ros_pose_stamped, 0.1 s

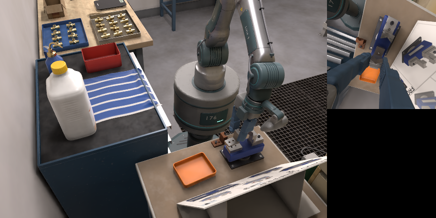R 515 -57 138, 3 -12 -99, 97 25 0, 27. Base. Camera 1045 -416 841, -71 12 -69, 19 98 -2
pose: {position: {x: 0.5154, y: -0.0571, z: 0.1385}, orientation: {x: 0.611, y: 0.789, z: -0.037, w: 0.050}}
gripper: {position: 0.0275}
base: {forward: 0.0000, left: 0.0000, turn_left: 0.000}

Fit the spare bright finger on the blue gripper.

pose: {position: {x: 0.5159, y: -0.0426, z: 0.1343}, orientation: {x: 0.645, y: 0.762, z: -0.036, w: 0.051}}
gripper: {position: 0.0000}
